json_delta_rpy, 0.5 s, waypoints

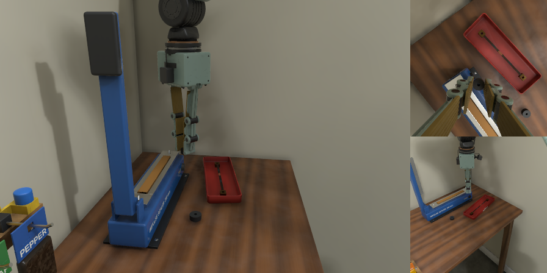R 855 -328 110, 0 0 -100, -75 67 0, 25. Camera 692 451 400, 13 -94 -32, -99 -14 1

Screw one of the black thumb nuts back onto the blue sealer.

{"arm": {"position": {"x": 15.3, "y": -7.0, "z": 13.2}, "rotation": {"roll": -0.1, "pitch": -0.1, "yaw": 34.5}, "grip": 0.11}}
